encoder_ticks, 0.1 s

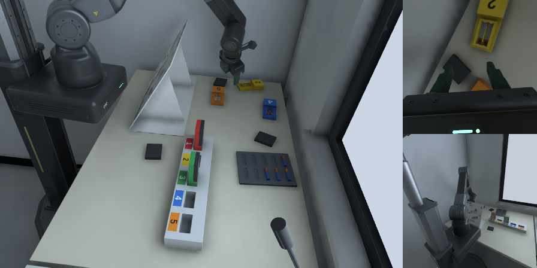R joints -30 60 78 42 33 -45, 541 318 65, 4 45 -89, 65 -69 -32, 61. Torso joints 536. Base. Camera 593 -806 675, -11 76 -64, 98 19 5
1706,2727,2941,2530,2425,1541,61,536,0,0,2048

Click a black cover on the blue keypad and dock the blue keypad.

1694,2729,2963,2639,2410,1237,61,536,0,0,2048
